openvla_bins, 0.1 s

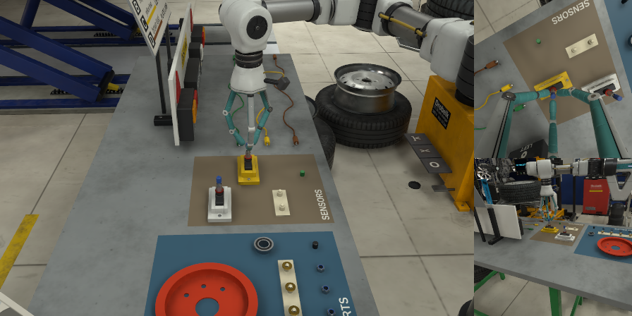R 28 -37 1054, 1 82 57, -82 34 -47, 17, tips 0 -15 199, 13 8 199, -13 8 199. Base. Camera 652, -1 -83 -56

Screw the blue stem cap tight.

128 127 127 128 128 128 31 128 128 128 128 128 128 128 128 128 128 128 128
